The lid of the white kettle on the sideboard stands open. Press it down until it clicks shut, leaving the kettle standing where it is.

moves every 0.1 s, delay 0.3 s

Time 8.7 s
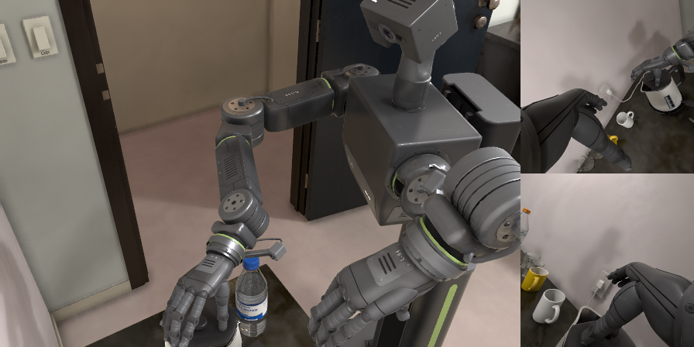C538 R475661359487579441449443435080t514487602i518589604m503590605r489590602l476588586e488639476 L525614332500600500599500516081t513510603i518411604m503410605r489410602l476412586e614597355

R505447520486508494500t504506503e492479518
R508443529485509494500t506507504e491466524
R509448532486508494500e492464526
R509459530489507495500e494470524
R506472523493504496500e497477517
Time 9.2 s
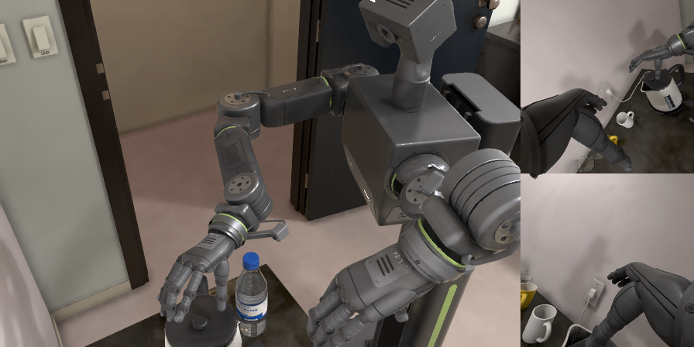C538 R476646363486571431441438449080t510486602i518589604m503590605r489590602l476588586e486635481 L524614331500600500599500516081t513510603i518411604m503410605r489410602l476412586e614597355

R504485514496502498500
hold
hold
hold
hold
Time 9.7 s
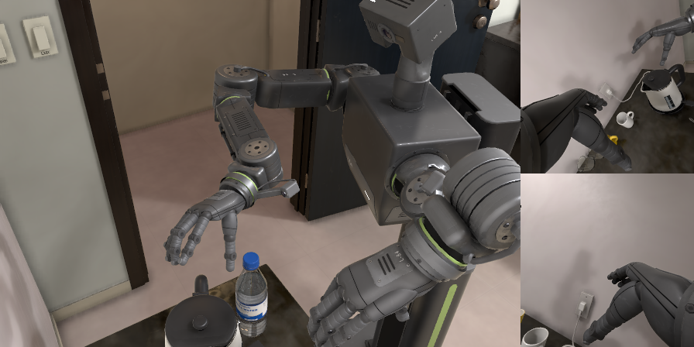C538 R478635371485565425435437459080t512489603i518589604m503590605r489590602l476588586e484626488 L524614331500600500599500516081t513510603i518411604m503410605r489410602l476412586e614597355

hold
hold
R501499501
hold
hold
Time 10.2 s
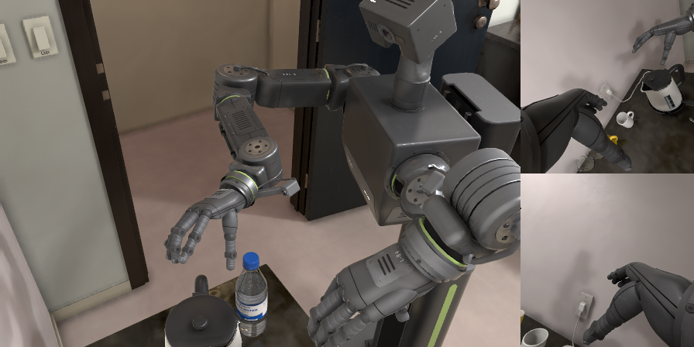C538 R478635371485564425435436459080t512489603i518589604m503590605r489590602l476588586e484626488 L524614331500600500599500516081t513510603i518411604m503410605r489410602l476412586e614597355

hold
hold
hold
hold
hold
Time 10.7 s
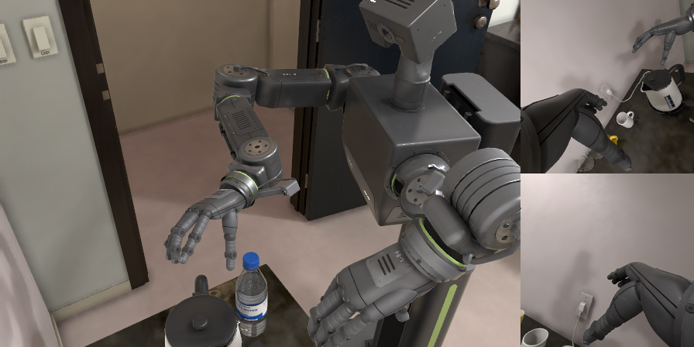C538 R478634371485564425435436459080t512489603i518589604m503590605r489590602l476588586e484626488 L524614331500600500599500516081t513510603i518411604m503410605r489410602l476412586e614597355

done
